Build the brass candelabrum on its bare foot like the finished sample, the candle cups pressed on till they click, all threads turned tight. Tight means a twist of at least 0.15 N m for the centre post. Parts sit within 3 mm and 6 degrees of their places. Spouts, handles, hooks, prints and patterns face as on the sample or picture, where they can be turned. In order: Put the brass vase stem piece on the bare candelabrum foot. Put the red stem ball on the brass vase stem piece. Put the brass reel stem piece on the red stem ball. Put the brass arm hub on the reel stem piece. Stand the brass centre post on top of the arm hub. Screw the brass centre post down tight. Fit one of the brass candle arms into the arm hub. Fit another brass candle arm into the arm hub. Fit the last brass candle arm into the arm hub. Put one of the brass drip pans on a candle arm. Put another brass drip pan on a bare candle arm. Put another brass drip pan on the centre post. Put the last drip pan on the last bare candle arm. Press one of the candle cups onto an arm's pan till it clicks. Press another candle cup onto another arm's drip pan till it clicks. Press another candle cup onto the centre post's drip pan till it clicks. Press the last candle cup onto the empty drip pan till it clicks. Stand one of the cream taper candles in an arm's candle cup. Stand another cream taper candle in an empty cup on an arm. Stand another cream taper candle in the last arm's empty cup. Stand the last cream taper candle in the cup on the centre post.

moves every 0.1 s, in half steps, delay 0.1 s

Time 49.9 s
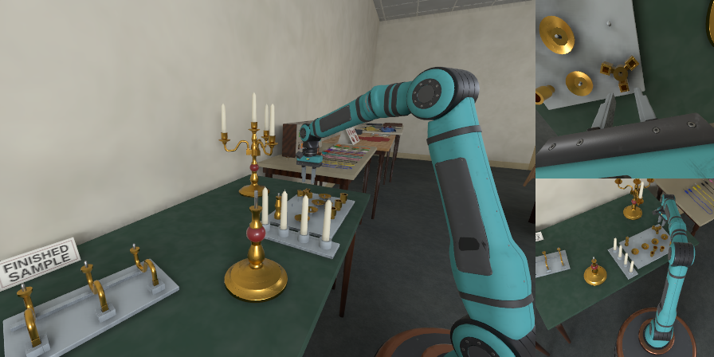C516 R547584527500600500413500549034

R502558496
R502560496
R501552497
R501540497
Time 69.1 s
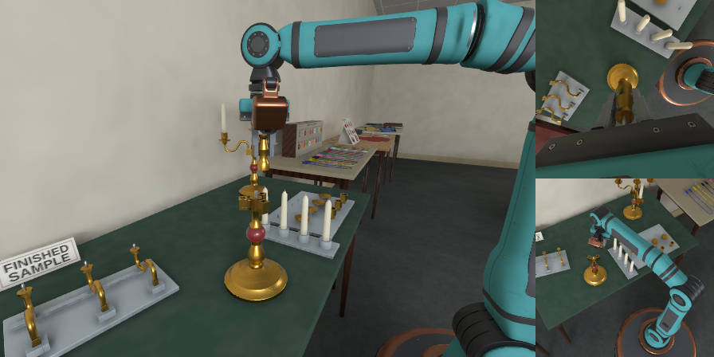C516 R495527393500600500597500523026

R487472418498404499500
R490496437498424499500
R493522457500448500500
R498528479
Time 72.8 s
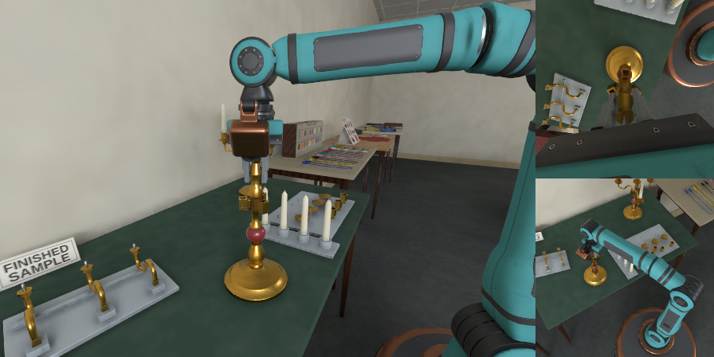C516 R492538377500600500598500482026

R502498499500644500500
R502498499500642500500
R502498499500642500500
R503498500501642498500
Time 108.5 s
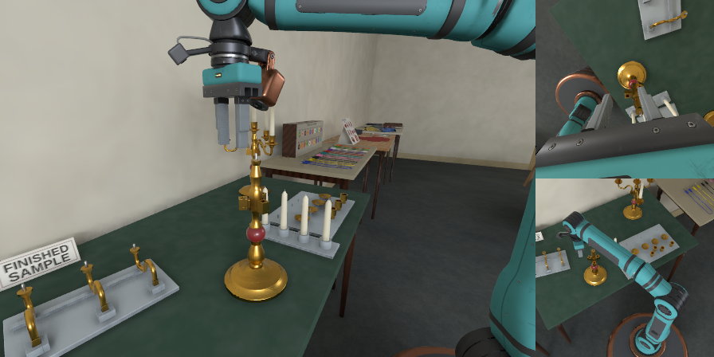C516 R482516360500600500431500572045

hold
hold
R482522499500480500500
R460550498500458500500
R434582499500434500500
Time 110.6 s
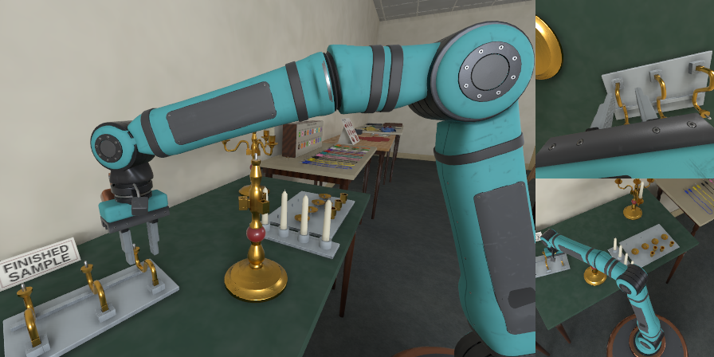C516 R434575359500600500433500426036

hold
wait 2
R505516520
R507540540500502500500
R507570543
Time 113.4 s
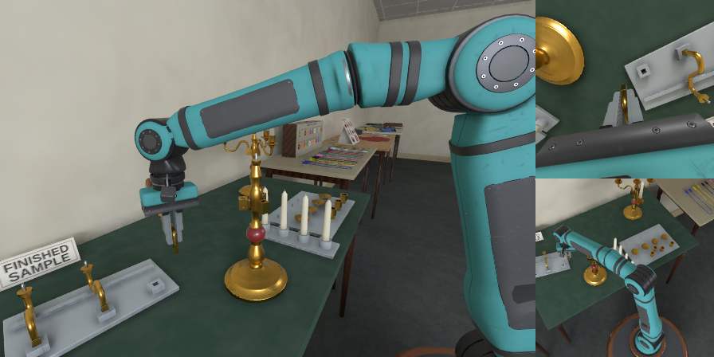C516 R446572375500600500416500446010

R581420564501548498500
R580420563501548498500
R582420563503548499500
R582420557502550501500
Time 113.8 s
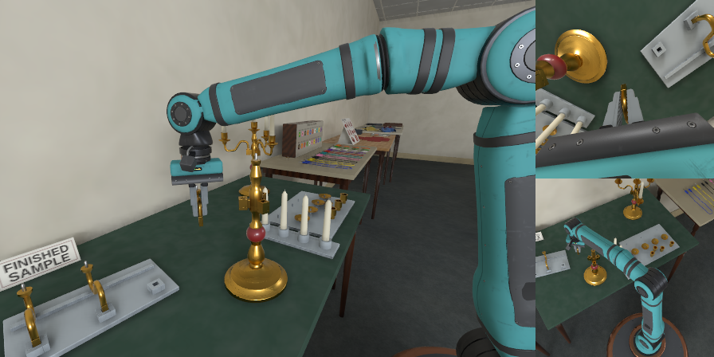C516 R459560385500600500404500471010

R586420552502550501500
R587422537500548500500
R589424518500548498500
R590424496500548498500
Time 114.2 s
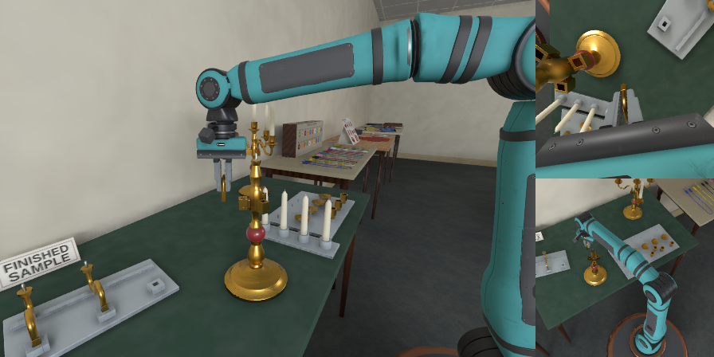C516 R473548393499600500400499499010

R593426476502548500500
R597430461502548500500
R594442452502546500500
R570478459500536498500
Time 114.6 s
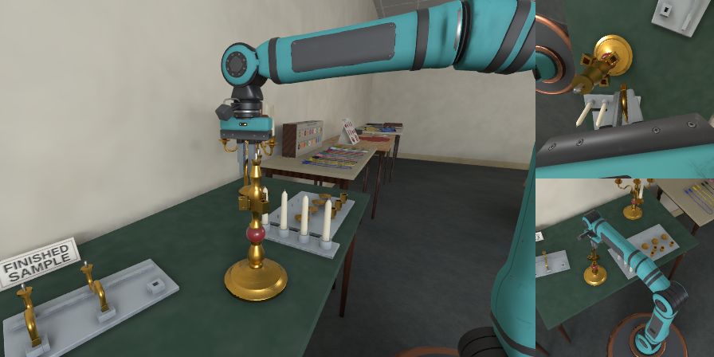C516 R488536390500600500403500526010

R546514471499522498500
R522526485
R510518494
hold
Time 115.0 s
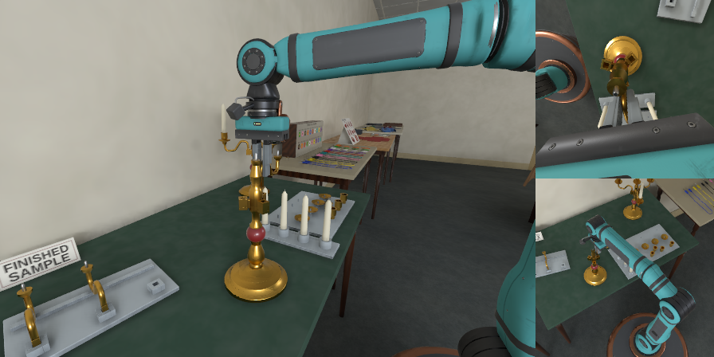C516 R495537385501600500408501539010

hold
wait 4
R502500499
R502504499
R502508499
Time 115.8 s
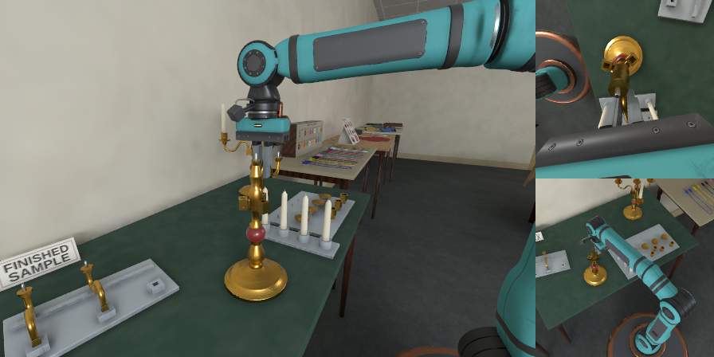C516 R495538385501600500408500538010

R502510499
R502512499
R502512499
R502512499
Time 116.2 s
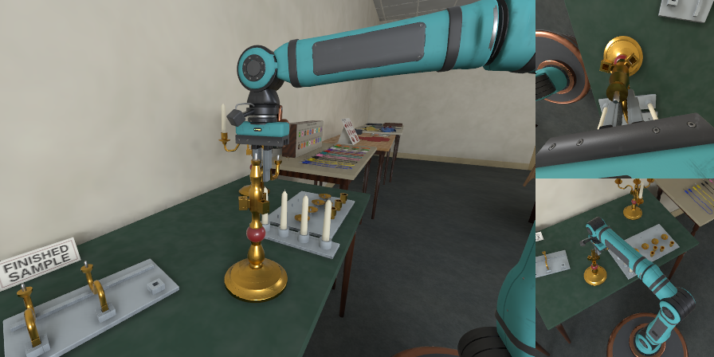C516 R495540385501600500408501538010

R502512499
R502512499
R502514499
R502516499
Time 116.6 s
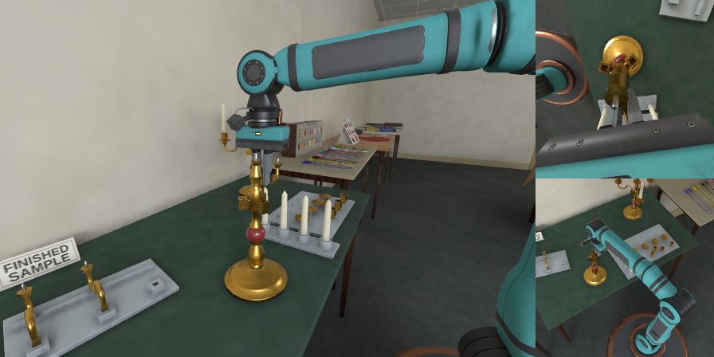C516 R495542385500600500408500538010

R502516499
R502518499
R502518499
R502520499
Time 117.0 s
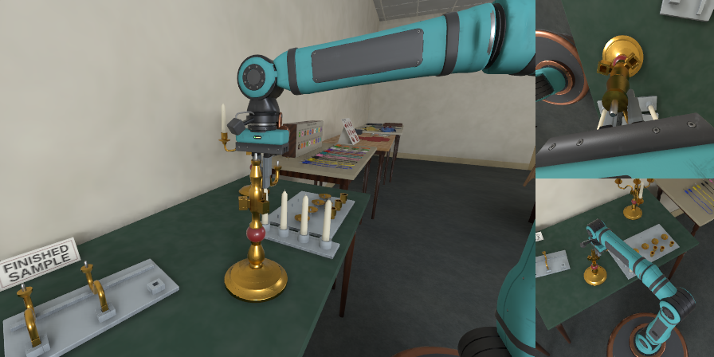C516 R495544385500600500408500538010

R502516499
R502512499
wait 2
R502504499
R502500499500500500526
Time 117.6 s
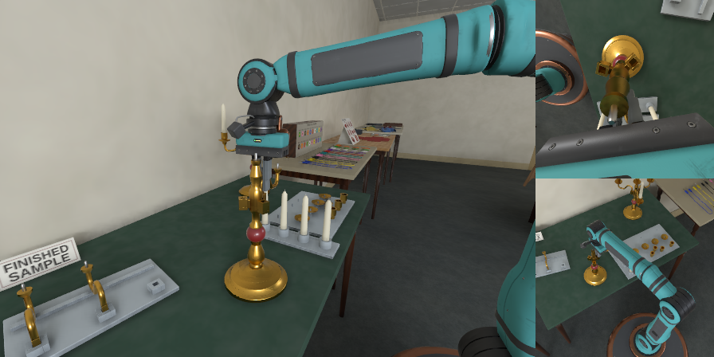C516 R495546385500600500408500538010

hold
hold
hold
hold
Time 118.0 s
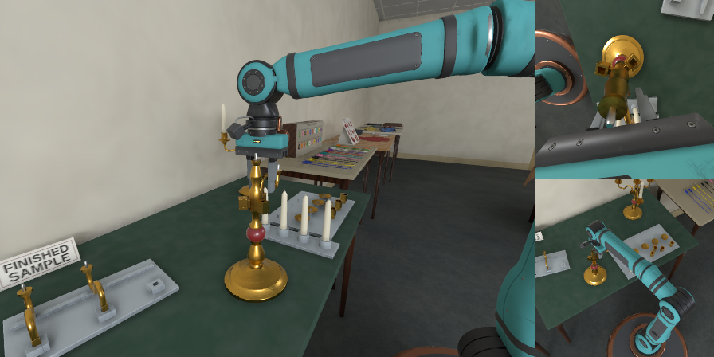C516 R495546385500600500408500538036

hold
R502466499
R500436500
R489404509500494500500
R472396522500486500500
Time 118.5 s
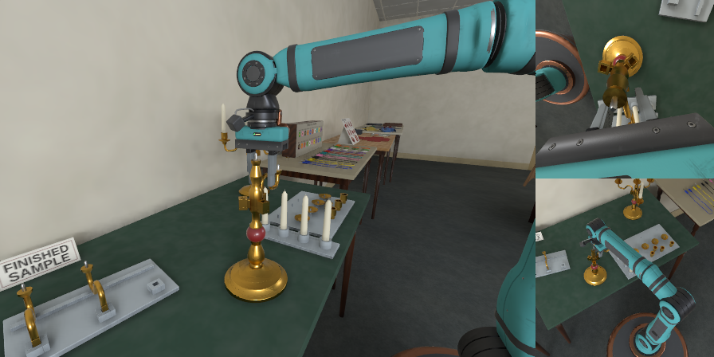C516 R495540385500600500408500538036

R443422541500474500500
R419460551500462500500
R402504534500456500500
R393530505500452500500
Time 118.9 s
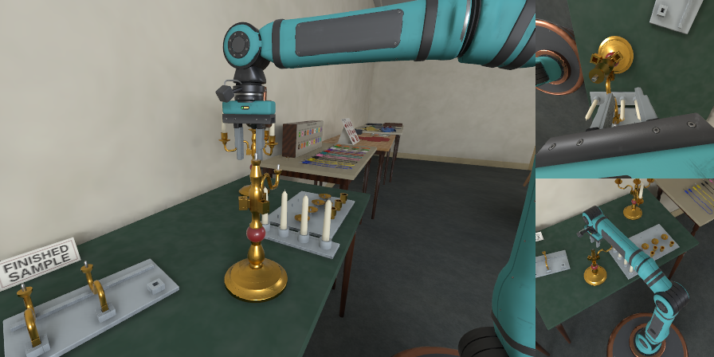C516 R485529391500600500403500524036

R396548465500454500500
R402556438500456502500
R408564423500460502500
R409566417500460502500
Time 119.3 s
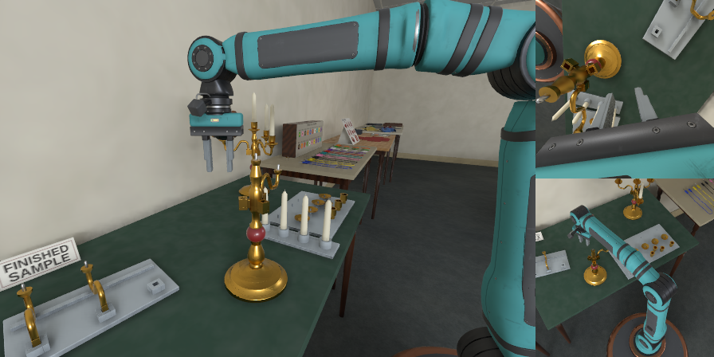C516 R468537386501600500400501499036

R409566416500460502500
R408566417500460500500
R408566417498460502500
R410564417498460502500
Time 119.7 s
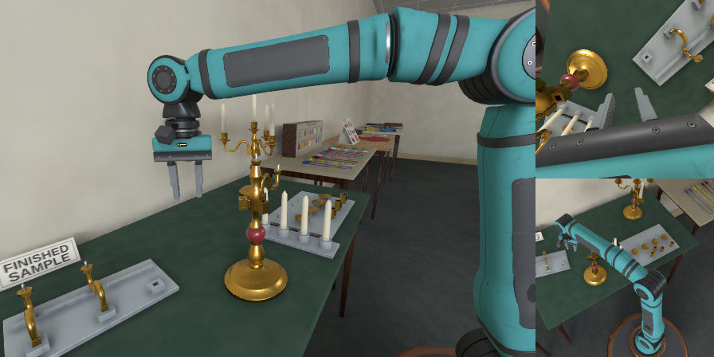C516 R453548373501600501403501476036

R409566417498460501500
R410564417499460502500
R408566417499460502500
R409564417499460502500
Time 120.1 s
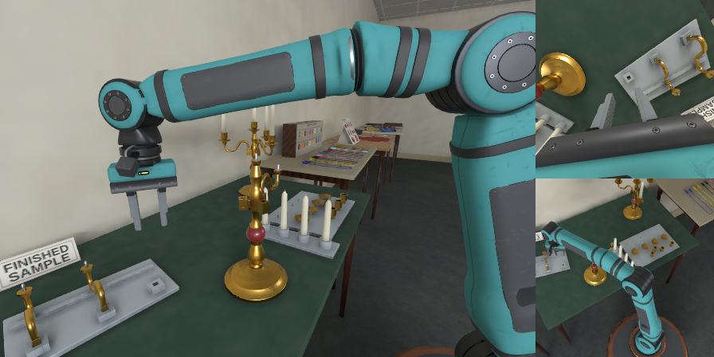C516 R437559359500600500411500455036

R409566416500460500500
R412562419500462500500
R424554431499468502500
R439542444499474502500
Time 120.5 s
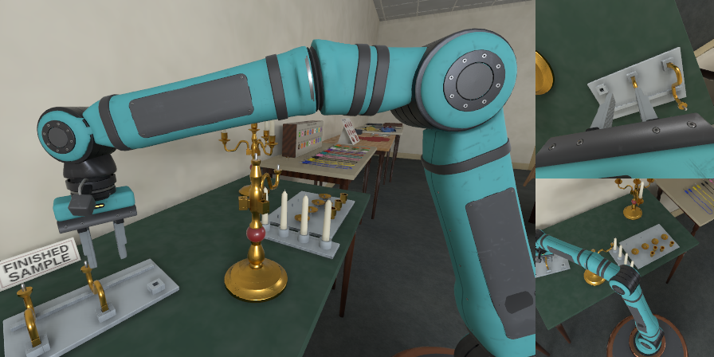C516 R422570346501600501423501436036

R465524467499484502500
hold
R497500494
hold
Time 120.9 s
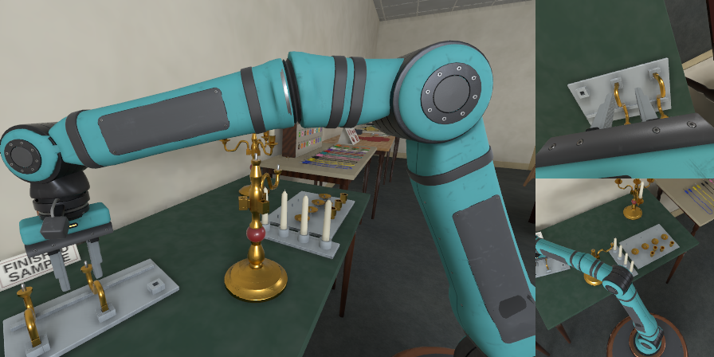C516 R416575340500600500430500429036

hold
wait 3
R508516523500496500500
R513540541500494500500
R515568547500494500500
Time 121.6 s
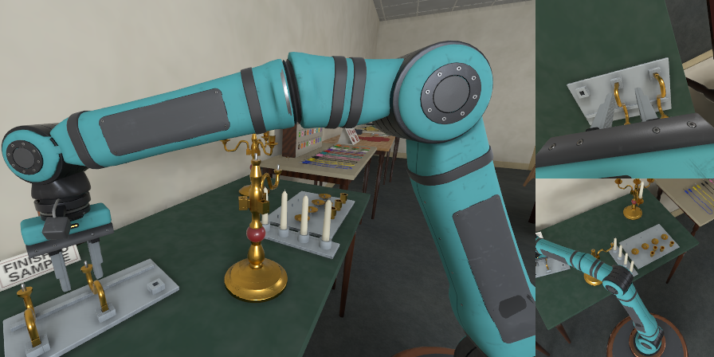C516 R416576342500600500430500428036

R512584533500496500500
R507580516
R503562506
R503536500
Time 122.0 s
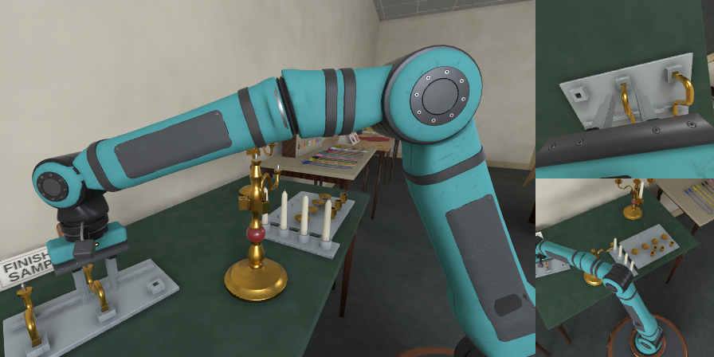C516 R418589347501600500432500427036

hold
hold
R503496500
R503496500500500500464
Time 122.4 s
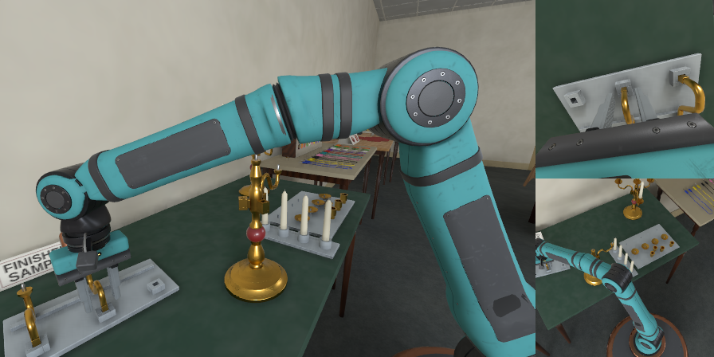C516 R418593347500600500432500427036

hold
hold
hold
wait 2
R501472499
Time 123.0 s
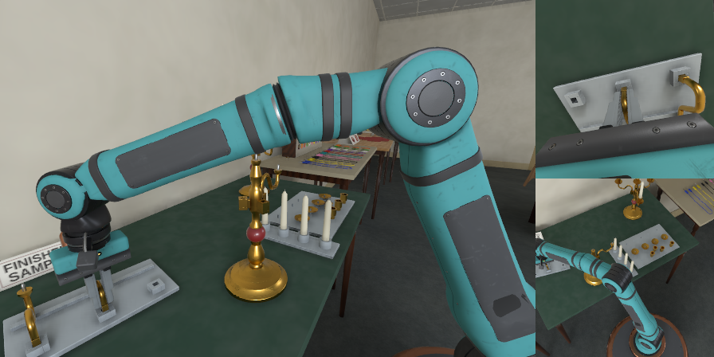C516 R418593347501600500432500427010

R504448502500496500500
R520428506499480501500
R538422511500460503500
R560426517501436502500
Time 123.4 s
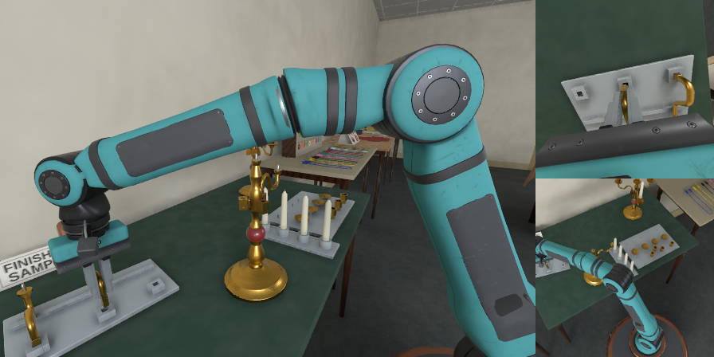C516 R419585348501600499436500423010

R574430521501418502500
R585434522500408500500
R589436524500404500500
R590436524500404500500
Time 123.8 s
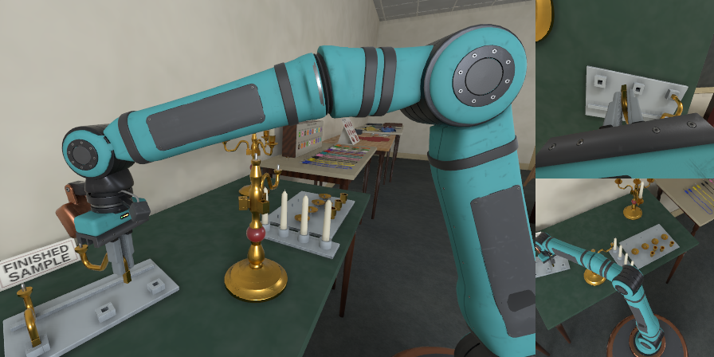C516 R430575351500600500476500403010

R590436525500404500500
R591436524500404500500
R590434523500404500500
R591436524500404500500
